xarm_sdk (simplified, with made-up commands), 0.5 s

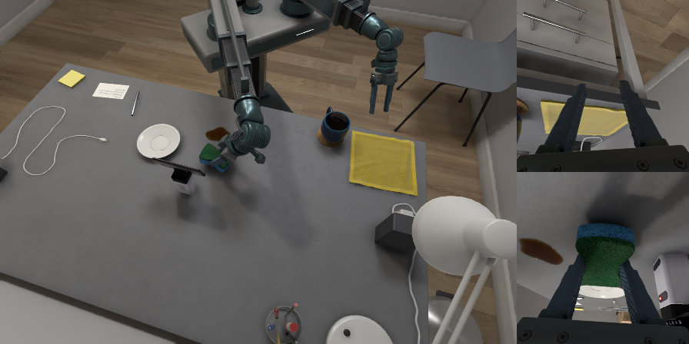R 522 -433 42, -46 -35 -82, 61 -79 0, 43. L 613 187 31, 47 -16 -87, 31 95 0, 45. Camera 1002 -544 796, -42 24 -87, 48 88 0
right.set_servo_cartesian([522.3, -433.2, 42.4, 180.0, 35.1, 37.5])
right.set_gripper_position(453)
left.set_servo_cartesian([613.1, 187.0, 31.4, -179.7, 30.1, 162.0])
left.set_gripper_position(476)

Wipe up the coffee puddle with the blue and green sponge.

right.set_servo_cartesian([443.4, -402.9, 20.8, 179.8, 24.6, 33.0])
right.set_gripper_position(431)
left.set_servo_cartesian([613.1, 187.0, 31.0, -179.7, 30.0, 162.0])
